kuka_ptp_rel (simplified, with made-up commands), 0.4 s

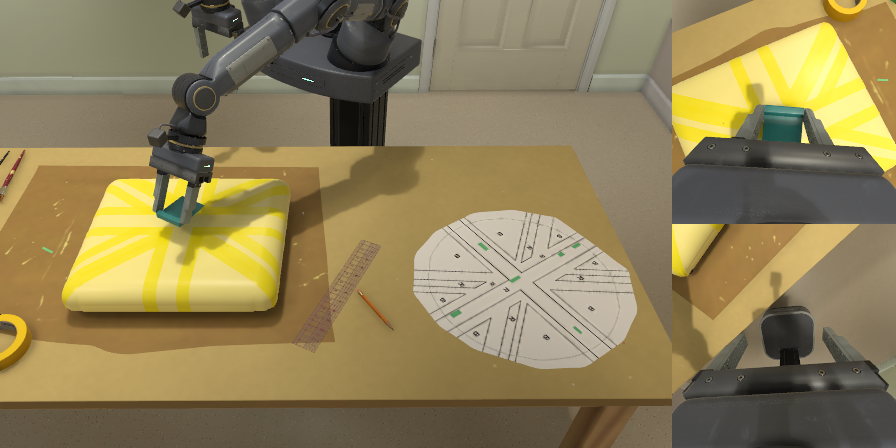R joints -46 35 -16 95 -9 62 37, 415 2 988, 0 0 -100, 0 -100 0, 110. L joints 2 67 11 44 134 -43 -154, 783 200 890, 53 5 -85, 9 -100 0, 57. Torso joints 500. Camera 1275 929 1626, -60 -42 -68, -58 82 0

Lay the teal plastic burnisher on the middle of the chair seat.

R: PTP_REL {A1 -0.02, A2 -0.03, A3 0.00, A4 0.05, A5 -0.01, A6 -0.02, A7 0.02}
L: PTP_REL {A1 0.94, A2 2.72, A3 -0.39, A4 0.25, A5 -1.58, A6 2.98, A7 1.52}
L: GRIP(50.7)
